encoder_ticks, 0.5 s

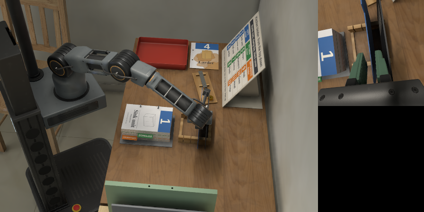R joints 58 65 49 -143 -85 -123, 460 -431 159, 39 52 -76, 81 -58 2, 19. Torso joints 519. Base. Camera -247 -1382 1464, 33 61 -73, 88 -48 0
2710,2787,2600,423,1081,652,19,519,0,0,2048

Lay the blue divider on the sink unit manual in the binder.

2710,2796,2601,424,1089,647,0,519,0,0,2048
